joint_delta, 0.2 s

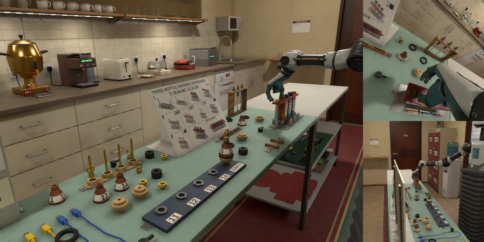R joints 23 49 57 41 -60 4, 438 -660 146, -12 6 -99, 87 -47 -14, 32, tips 13 26 123, 24 73 125, 7 73 125, -10 41 66, -21 39 60. Torso joints 459. Base. Camera 333 780 459, 39 -87 -29, -92 -40 -3

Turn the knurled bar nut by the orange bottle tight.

R458499565493490553506t501493501i500500500m500500500l499500500 B500500500
